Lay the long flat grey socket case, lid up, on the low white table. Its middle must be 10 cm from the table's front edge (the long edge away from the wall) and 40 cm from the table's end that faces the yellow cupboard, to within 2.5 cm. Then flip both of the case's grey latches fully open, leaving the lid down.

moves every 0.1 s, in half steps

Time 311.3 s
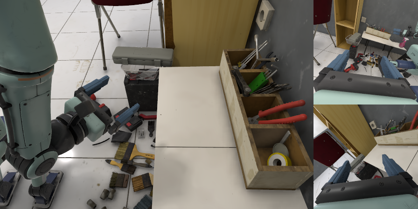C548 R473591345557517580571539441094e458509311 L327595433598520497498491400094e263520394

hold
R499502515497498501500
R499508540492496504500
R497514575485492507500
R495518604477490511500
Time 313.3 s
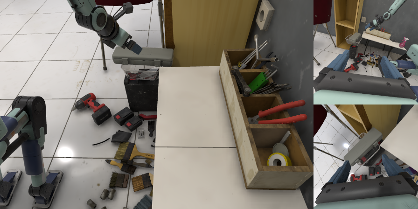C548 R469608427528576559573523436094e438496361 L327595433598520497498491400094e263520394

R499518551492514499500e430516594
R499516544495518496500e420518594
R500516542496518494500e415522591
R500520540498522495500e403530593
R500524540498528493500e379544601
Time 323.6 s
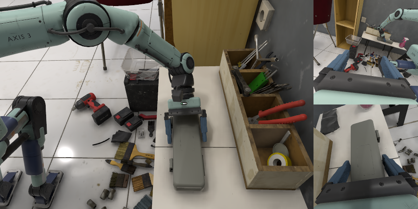C548 R516640338504570428400508502094e460550360 L327595433598520497498491400094e263520395

R498462512502502507500
R496444518501496509500
R492436523499486510500
R488446521496474511500
R485466518495462509500
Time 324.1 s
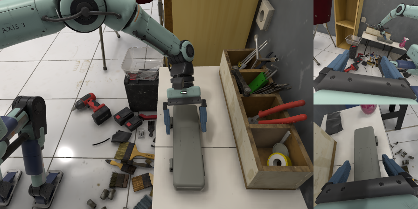C548 R514630341504570429400503497094e459541361 L327595433598520497498491400094e263520395

R484484515493456508500
R482496515492452506500
R483498517492450506500
R483498517492450506500
R483498517494450506500
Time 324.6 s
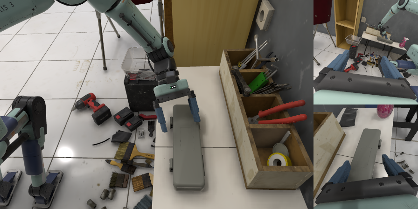C548 R511628344525567430407497464094e454530367 L327595433598520497498491400094e263520395

R483498517494450506500
R481500519492450506500
R481500519492450504500
R480500520493450502500
R479502518492452497500
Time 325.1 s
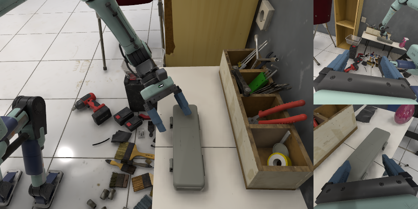C548 R507628348547564439425492434094e448523372 L327595433598520497498491400094e263520395

R476504519492452493500
R474506518491452488500
R472510513493458489500e495504507
R476508513495464490500e536500458
R483506511498472489500e564500423
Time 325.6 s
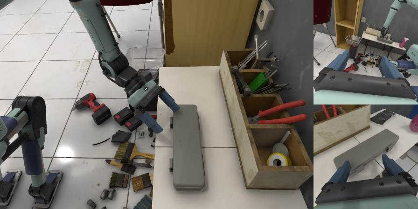C548 R503629351566558452447491416094e444522376 L327595433598520497498491400094e263520395

R489502513500476489500e570508410
R486502514498474489500e565522413
R481506517496466486500e563536414
R479512518498460482500e559556417
R482520521499458478500e551574427
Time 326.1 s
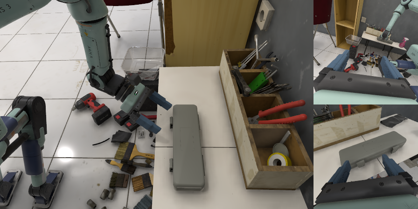C548 R499630354580551468467493406094e458527358 L327595433598520497498491400094e263520395

R487528519502460477500e541590438
R492538516504464476500e533598448 Le500502500
R500540513505470474500e524598456
R507538509505476474500e516596461
R519532507503482473500e510586465
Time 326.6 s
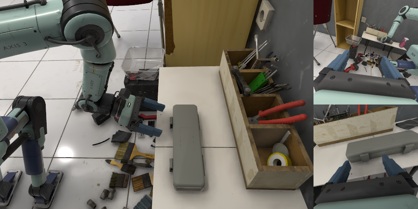C548 R497637357593536490490498401094e465546347 L327595433598520497498491400094e263520394

R529522502501488473500e507572462
R536512500501494475500e503562467
R539506499500498477500e501550475
R532504499499500480500e499540478
R522502499e499522491
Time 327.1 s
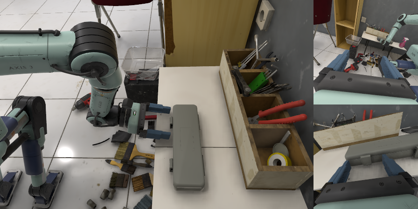C548 R504640357598519495495500400094e465558341 L327595433598520497498491400094e263520394

Re499508496
hold
hold
hold
R500502500500500500460
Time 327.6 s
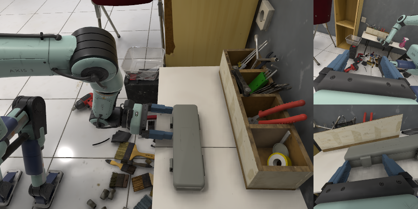C548 R505640357598517495495500400089e465560341 L327595433598520497498491400094e263520394

R500502500500500500460
R500500500500500500460
R500500500500500500460
R500500500500500500461
R500500500
R500500500501500503500
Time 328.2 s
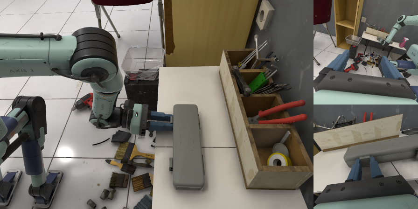C548 R505640357598517495495500400027e465560341 L327595433598520497498491400094e263520394

R498500499501500515500e509476476
R496502499502500530500e515458446
R494504498503500546500e518442419
R492504499503500552500e515436410
R492502499503500552500e510430425
